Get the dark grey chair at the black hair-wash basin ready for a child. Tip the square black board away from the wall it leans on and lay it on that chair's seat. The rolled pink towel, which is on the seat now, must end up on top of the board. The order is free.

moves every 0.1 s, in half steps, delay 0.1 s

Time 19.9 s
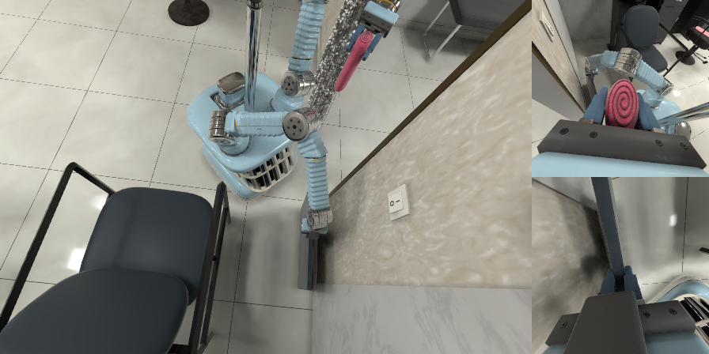C567 R573769296511598485401512510018e542665365 L580634408455557432416499555045e560641499

Re455472452
Re450474447
R497498501503500499500e451480446
Re451484446
Re451488446
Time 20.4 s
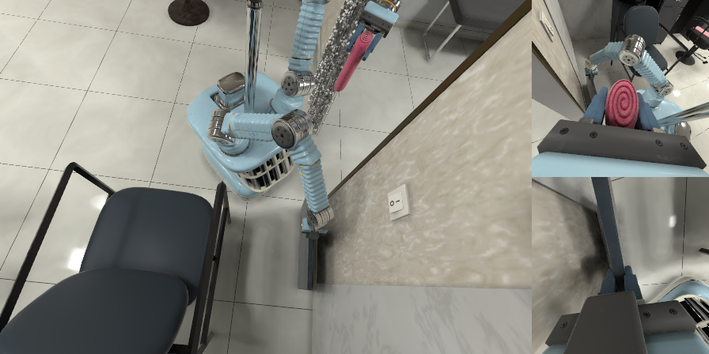C567 R573769296510598484401512510018e531659354 L580634408455557432416499555045e560641499

R499498502e453494446
Re452498448
Re452504448
Re453506446
Re455510447
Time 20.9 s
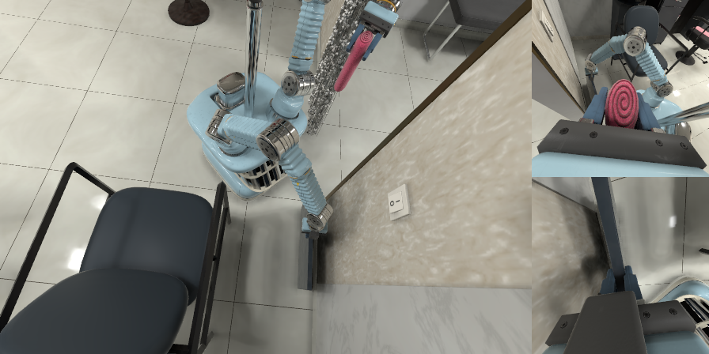C567 R573769296510598484401512510018e520658343 L580634408455557432416499555045e560641499

Re453514446
R498496504e454516449
R498480510504502500500e464504471
R498462521504504502500e477488497
R501442529503506503500
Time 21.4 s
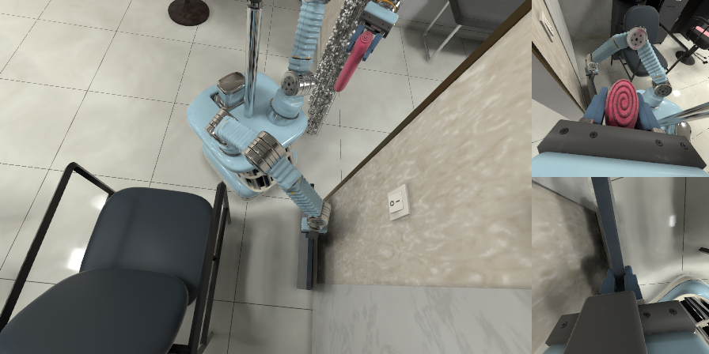C567 R572769297509598485401511511018e512660336 L580634408455557432416499555045e560641499

R505428530503506499500
R504414528500508496500
R504414528497508497500
R501416529498508499500
R502424533500510500500
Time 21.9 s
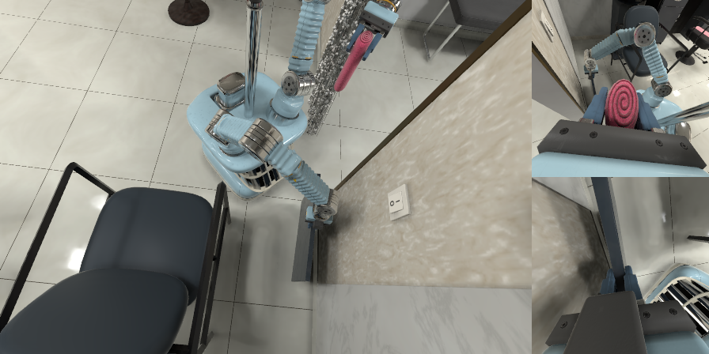C567 R572753305503599485402506519018e509652343 L580634408455557432416499555045e560641499

R501416539502512501500
R502406542502514501500
R504400545500516500500
R504398545500518500500
R504392549500520500500
